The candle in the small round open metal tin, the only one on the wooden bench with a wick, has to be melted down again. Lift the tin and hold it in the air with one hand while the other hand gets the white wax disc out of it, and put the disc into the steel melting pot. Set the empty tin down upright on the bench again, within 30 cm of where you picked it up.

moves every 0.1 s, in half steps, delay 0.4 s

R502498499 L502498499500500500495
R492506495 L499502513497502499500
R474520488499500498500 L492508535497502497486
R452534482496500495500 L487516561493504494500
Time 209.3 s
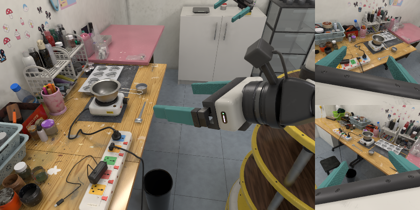C538 R576563509419540457444466575110e645477474 L510564335432539562569505573110e605467312

R435546475495500493496 L482522582490506491478
R428556474497502493500 L480522593488506490500
R427556472497502493495 L478522596488506490492
R426556473495500493500 L480524593489506489500
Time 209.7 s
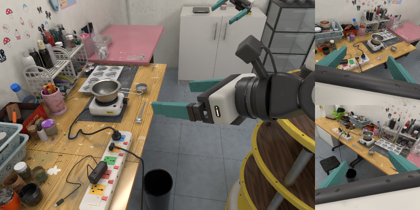C538 R570568507420541457443468576110e643479476 L508566342434542562570505571096e604467314

R425556471495500491500 L480524593489506489491
R425556471496502491500 L480522593488506490500
R426556473497502493497 L480522593488506490491
R426556473497502493500 L480522593489506489500
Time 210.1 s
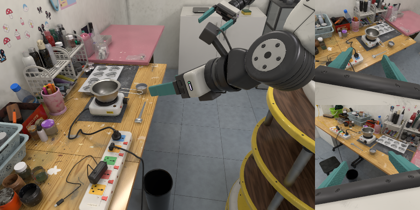C538 R554580501422544455441474577105e634484481 L503571363441553561574506567079e599467321

R426556473497502493500 L480522593490508491491
R425554471495502493500 L479522591488508492500
R425554471495500493497 L480522593488506490491
R425556471497500493500 L480520593489506489500
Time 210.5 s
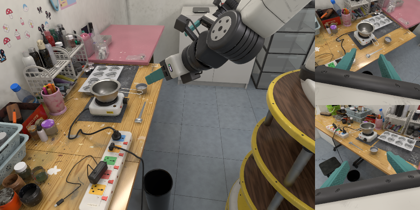C538 R537593496425547454440481578102e623492485 L498577385449563558578505563061e591470329

R426556473497502493500 L479520591490506491491
R426556473495502493500 L479522591488506492500
R425554471495502493497 L479522591488506490492
R425554471497502493500 L480522593489506489500
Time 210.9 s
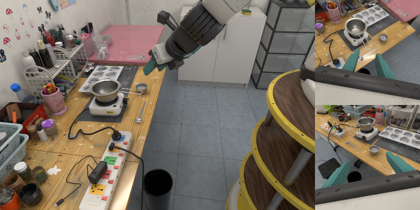C538 R519606490427550452439487578099e611503488 L493582406457572555581504558043e583475341

R425556471497502493500 L481522591489504489491
R427554472497500493500 L480522589490504491500
R433550474497502493500 L481520586490506491497
R443540479498502494500 L484516572491506493500
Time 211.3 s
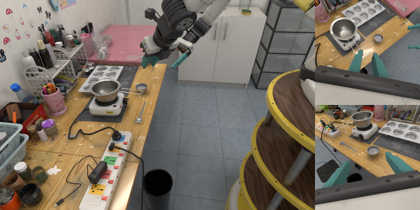C538 R502619484430552451440493579096e598515487 L488587427466579550585503553026e578482365

R459530483499500496497 L488512554493504494500
R479516489499500498497 L495506532
R492504495 L499500509500500500500
hold
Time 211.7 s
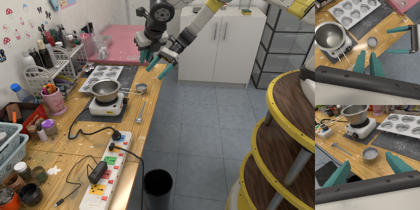C538 R487630479433554450439499580096e586528484 L483592445474586545587501549014e575496384

L501498497
hold
hold
hold
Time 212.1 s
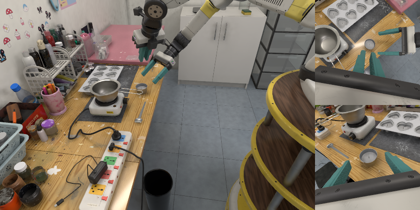C538 R484633478433555449439500580093e583532483 L482593450476587544587500548014e574500387

hold
hold
R503496497 L503496497
R505494496 L502494495
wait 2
R501498497
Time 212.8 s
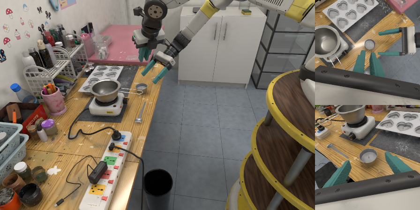C538 R484633478433555449439500580093e583532483 L482593450476587544587500549014e574500387

R501498497500500500497
R495506493
R487516488
R478528481
R469536475500502500486
R466538472
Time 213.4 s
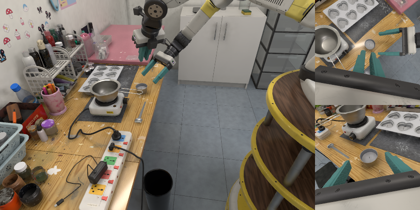C538 R484633478433555449440500580093e583532483 L482593450476586544587500549014e574500387

R469534473501500502496
R477526479
R484516485
R490508491500502500500
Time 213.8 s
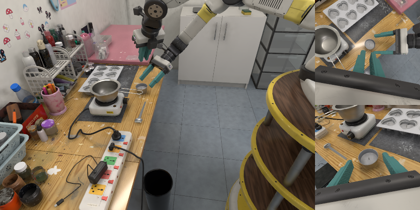C538 R478640473433555449440500580078e578540480 L482593450476586544587500549014e574500387

hold
hold
R504496499500500500480
hold
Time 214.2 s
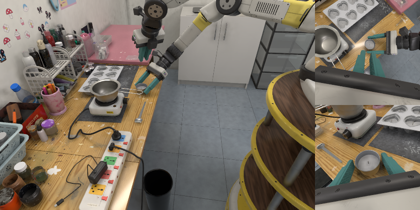C538 R473645470433554449440500580074e576546478 L482593450476586544587500549014e574499387

R502498499
hold
hold
hold
hold
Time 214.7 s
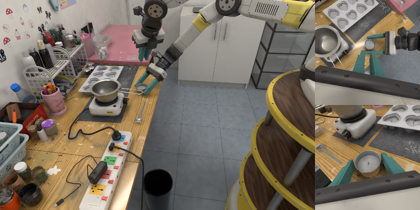C538 R473645470433554449440500580074e576546478 L482593450476587544587500549014e574500387

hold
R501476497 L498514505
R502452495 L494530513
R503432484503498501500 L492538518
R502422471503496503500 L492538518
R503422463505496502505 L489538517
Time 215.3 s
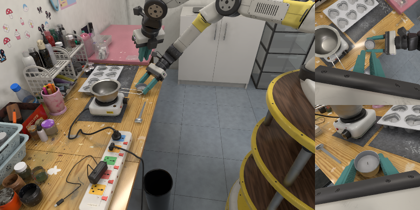C538 R473645470433554449440501580058e576544478 L482593450476586544587500549014e574501388

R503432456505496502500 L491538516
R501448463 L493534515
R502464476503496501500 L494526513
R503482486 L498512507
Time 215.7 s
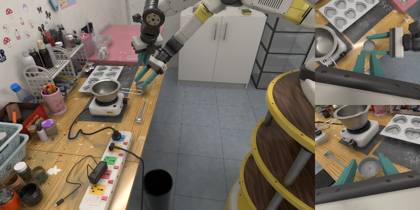C538 R473632467433554450439498579059e577534477 L480601454476587544587500548014e571506390

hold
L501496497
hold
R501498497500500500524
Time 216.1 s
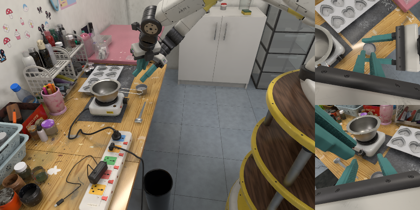C538 R473621459433555450437495578054e579522474 L478609458476587544587500548014e568514393

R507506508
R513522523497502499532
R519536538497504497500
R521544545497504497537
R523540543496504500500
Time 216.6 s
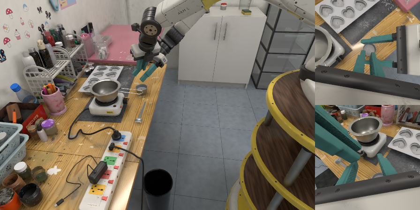C538 R473621459434555449437495577054e579522474 L478609458476587544587500549014e568514393

R519534533496504500500
R512520521
R505506507
hold
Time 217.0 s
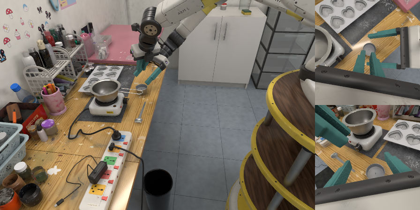C538 R477629468433555449439498579094e580530479 L478609458476586544587500549014e568514393

hold
R504498500
R519496510
R528498517500500500493
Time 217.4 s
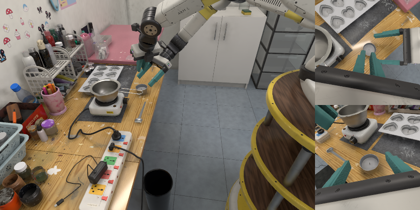C538 R478633472433554450440500580094e581533481 L478609458476586544587500549014e568514393

R510518503
R480540482502500499485
R465546470
R465540470500500500480
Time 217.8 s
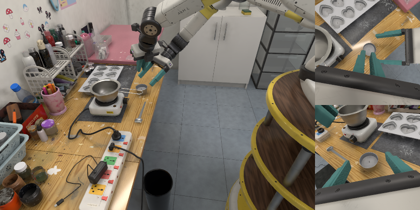C538 R482633474433554450440500580094e583532482 L478609458476587544587500549014e568514393

R474530476
R483518483
R493506492
hold
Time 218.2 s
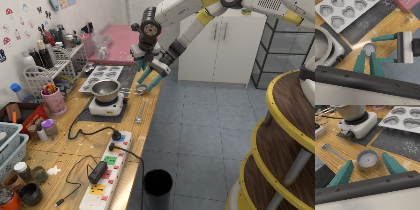C538 R476643470433555450440500580074e578541480 L478609458476586544587500549014e568514393

L504498499
R501496497500500500480
hold
L501498497
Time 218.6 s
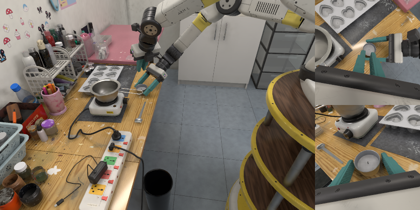C538 R473645468433555450440500580074e576545478 L478609458476587544587500549014e568514393

hold
hold
hold
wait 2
R501478497
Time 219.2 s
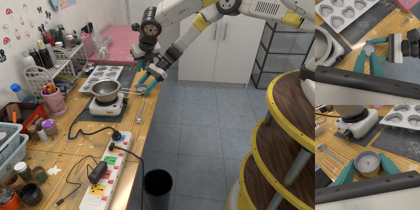C538 R473645468433555449440500580058e576545478 L478609458476587544587500549014e568514393

R500454496
R502432489503498501500
R502422478
R503422467505496502500
R501430463505496502500
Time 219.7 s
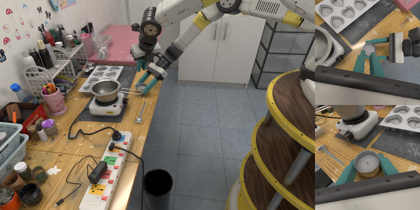C538 R473641468433555450440500580058e576541478 L478609458476587544587500549014e568514393

R501446470505496502500
R503464480
R502482489
hold
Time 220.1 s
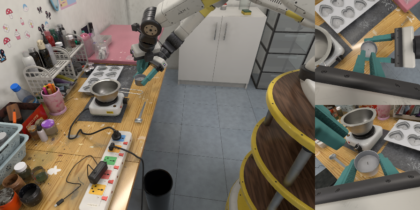C538 R473627463433555450438497579058e578529476 L478609458476587544587500549014e568514393

hold
hold
L499510503
L495522508
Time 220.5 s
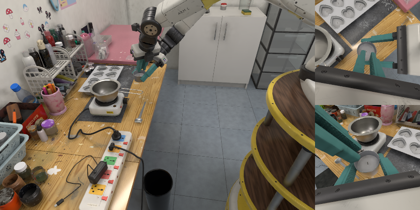C538 R473620459434556450437495578058e579521474 L478609458476587544587500549014e568514393

L492530512
L492530512
L493526509
L494518507500500500500
L499510503
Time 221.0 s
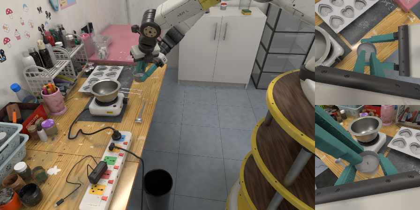C538 R473621459434555450437495578058e579521474 L477612459476587544587500548014e567519394

hold
hold
R501496497 L504496499500500500486
hold
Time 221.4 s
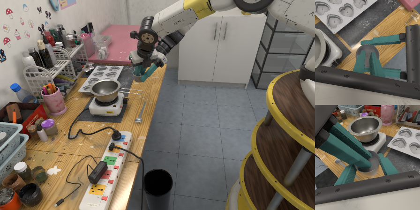C538 R473621459434555450437495578058e579521474 L475618462476587544587500548014e565525395

L501498497
hold
hold
hold
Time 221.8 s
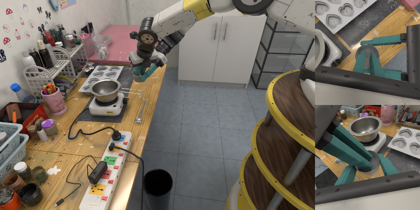C538 R473620459434555450437495578058e579521474 L475618462476587543587500548013e565525396

L503488497
L503476497
L503468497
L503464497
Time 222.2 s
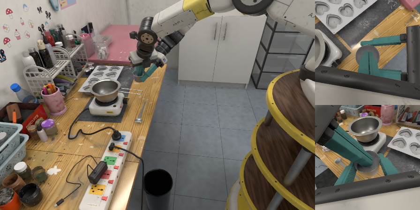C538 R473621459434555450437495578058e579521474 L475618462476587543587500549000e565525395

L502464495
L502466495
L503470497503500501500
L505472496
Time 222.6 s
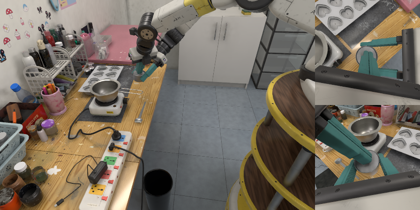C538 R473620459434555450437495578058e579521474 L475612462476587543587500549000e566521395

L503482497
hold
hold
L503498497
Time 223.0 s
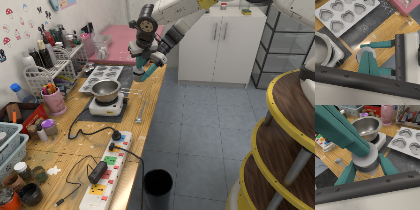C538 R473620459434555450437495578058e579521474 L475606461476586544587500548000e567517394

hold
L500496496500498500500
L484496487501494502500
L466496472503490503500
L447494456506482504500
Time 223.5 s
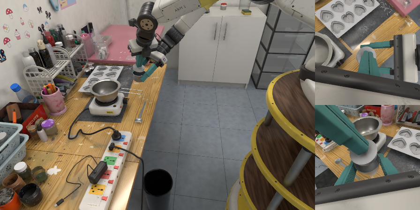C538 R473620459434555450437495578058e579521474 L475605461476586544587500548000e567517394

L433492446508476505500
L425490443507474508500
L422492440507474508500
L424494439507474506500
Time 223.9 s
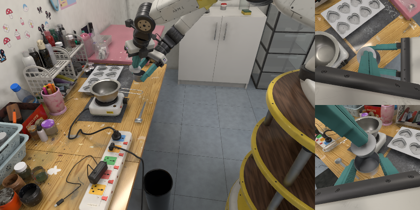C538 R473620459434555450437495578058e579521474 L468605456470585544583500556000e565518392

L426500440507474506500
L439524452504476505500
L457548465503480501500
L478566481499484496500
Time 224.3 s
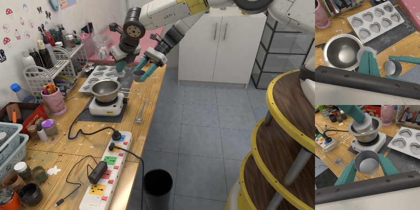C538 R473620459434555450437495578058e579521474 L451603444458581541571500571000e560523387

L492570490496488495500
L501560497497494497500
L503544497
L504530499
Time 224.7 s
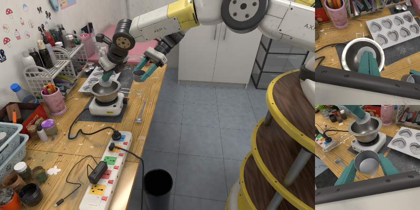C538 R473620459434556450437495578058e579521474 L440613436453581535559499581000e554537385

L506520498
L505508496
L503500497500498500500
hold
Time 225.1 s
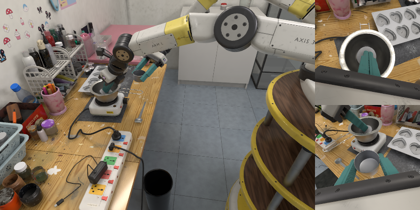C538 R473620459434555450437495578058e579521474 L440624436453582533556500583000e553545385

hold
hold
hold
L507498495
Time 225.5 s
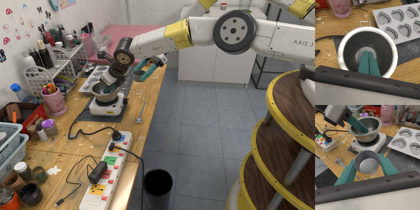C538 R473620459434555450437495578058e579521474 L439626436453582532556500583000e553547386

L509498495
hold
hold
hold
L503496497500500500516
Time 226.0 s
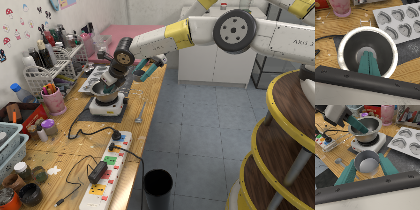C538 R473620459434555450437495578058e579521474 L440626436453582532556500583000e553546386

hold
hold
hold
hold
hold
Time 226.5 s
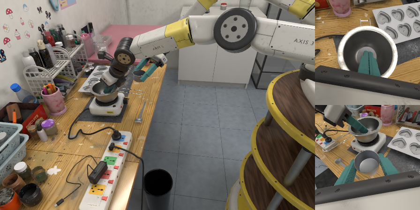C538 R473620459434555450437495578058e579521474 L440626436453582532556500583000e553546386

hold
hold
R502520510 L512480491
R503544525497502499500 L522458485497502499506
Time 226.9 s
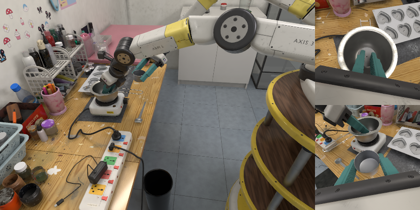C538 R473620459434555450437495578058e579521474 L440626436453582532556500583016e553546386

R504568533493504498500 L535434478497500497500
R503580535493506498500 L541426467496498495527
R503576525 L546422457498498494500
R502560512499502498500 L549428447498494494538
R501542504 L547434444496492495500
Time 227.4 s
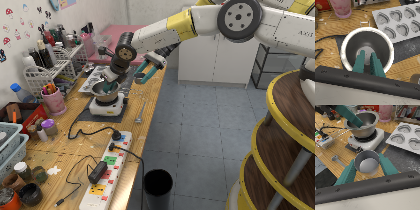C538 R473629464434555449438498578058e578530476 L444618433454583531556500583016e556534387

R502528499 L544444447495492493516
R501512497 L534460455498494494500e525460499
L524472467499496496500e518478502
L513484482497496499500e507494502
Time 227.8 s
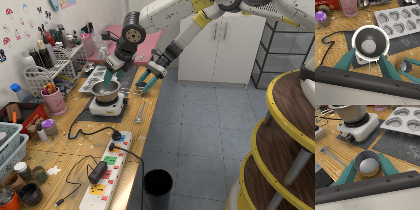C538 R473644468434555449439500580058e576543478 L454602423455585528553500585068e565511386

L506494493e499504503
hold
hold
hold
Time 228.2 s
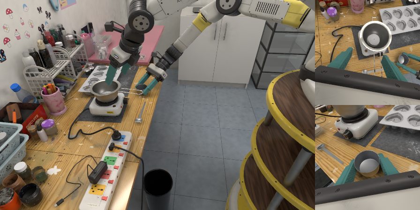C538 R473645468433555449440500580058e576545478 L459596417456586525550500587080e570503385

hold
L499498498
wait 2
L501498497
hold
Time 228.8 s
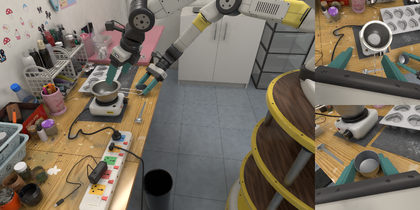C538 R473645468433555449440500580058e576545478 L459596417456587524550500587080e570504385

hold
R502498499501500502524
hold
R501500497500500500500
hold
R503498497
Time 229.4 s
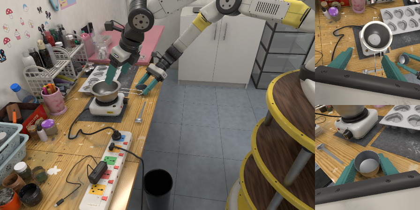C538 R473645468433555449440500580058e576545478 L458596417456587524549501587080e570504385

hold
R508488503500500500503
R518476513
R532460522500500500505
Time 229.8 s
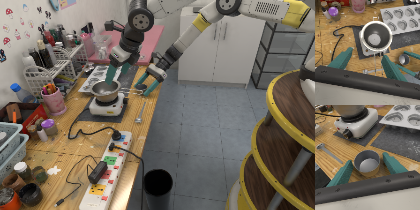C538 R473646468433555449440500580082e576545478 L458596417456587524549501587080e570504385

R545444530502500499500
R552432536504500494500
R552428536510500488500
R548430531514498482500
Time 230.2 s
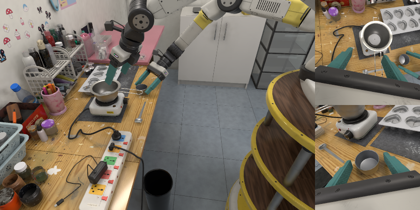C538 R477641471433555450440500580090e579540480 L458596417456587524550501587080e570504385

R543434529516498479500
R537444525514500480503
R527458515511500485500
R516474509509500490500
